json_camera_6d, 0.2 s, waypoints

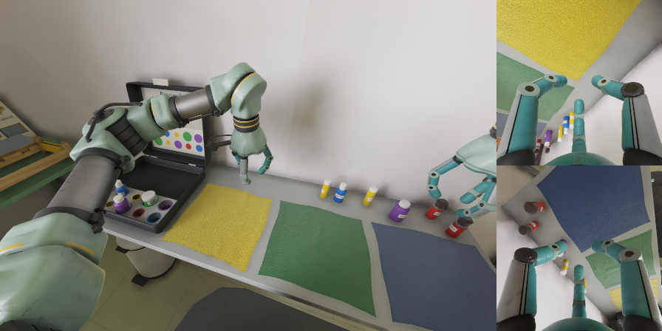R 448 75 410, 0 81 59, -98 13 -17, 45, tips 0 -31 147, 27 15 147, -27 15 147. L 7 19 545, 7 75 66, -70 -44 57, 44, tips 0 30 147, 26 -15 147, -26 -15 146. Base. Head 20 36. Camera 476, 0 -81 -59
{"right": {"position": [0.448, 0.075, 0.410], "rotation": [0.209, 0.578, -0.789, -0.978, 0.127, -0.165], "gripper": 0.045, "thumb": [0.000, -0.031, 0.147], "index": [0.027, 0.015, 0.147], "middle": [-0.027, 0.015, 0.147]}, "left": {"position": [0.007, 0.019, 0.545], "rotation": [-0.716, 0.500, -0.488, -0.695, -0.441, 0.568], "gripper": 0.044, "thumb": [0.000, 0.030, 0.147], "index": [0.026, -0.015, 0.147], "middle": [-0.026, -0.015, 0.146]}, "base": [0.000, 0.000, 0.000], "head": [0.349, 0.629]}

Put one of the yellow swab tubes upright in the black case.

{"right": {"position": [0.461, 0.079, 0.406], "rotation": [0.208, 0.577, -0.790, -0.978, 0.128, -0.164], "gripper": 0.045, "thumb": [0.000, -0.031, 0.146], "index": [0.027, 0.015, 0.147], "middle": [-0.027, 0.015, 0.147]}, "left": {"position": [0.069, 0.016, 0.549], "rotation": [-0.708, 0.513, -0.485, -0.702, -0.436, 0.564], "gripper": 0.045, "thumb": [0.000, 0.031, 0.147], "index": [0.026, -0.015, 0.147], "middle": [-0.026, -0.016, 0.146]}, "base": [0.000, 0.000, 0.000], "head": [0.349, 0.629]}
